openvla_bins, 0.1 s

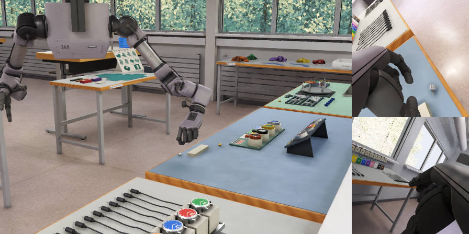R -678 -12 1557, 26 90 -35, 3 -37 -93, 96, tips 15 -12 123, 26 105 124, 5 106 125, -16 106 122, -40 102 103. L 45 114 1633, 0 97 25, 49 -21 84, 11, tips 15 -28 108, 23 -65 109, 5 -44 74, -11 -40 66, -27 -38 59. Base. Camera 563, 1 -97 -24

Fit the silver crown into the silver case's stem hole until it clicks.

128 128 128 128 128 128 255 128 128 128 128 128 128 128 128 128 128 128 128 128 128 128 128 128 128 128 128 128 30 128 128 128 128 128 128 128 128 128 128 128 128 128 128 128 126 127 126
